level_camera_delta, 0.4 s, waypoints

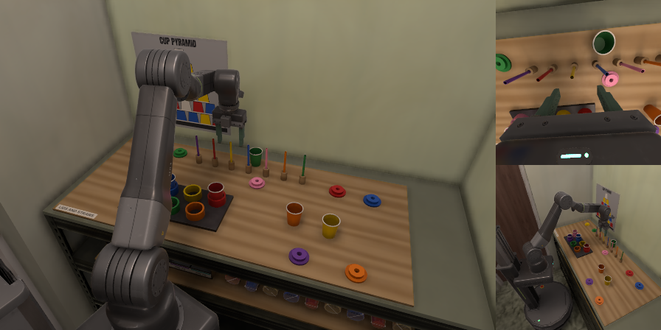R -68 666 1041, 0 100 0, 95 0 -32, 72. Base. Camera 826, 0 60 80, 100 1 0

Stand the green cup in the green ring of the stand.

R579524550500500500500
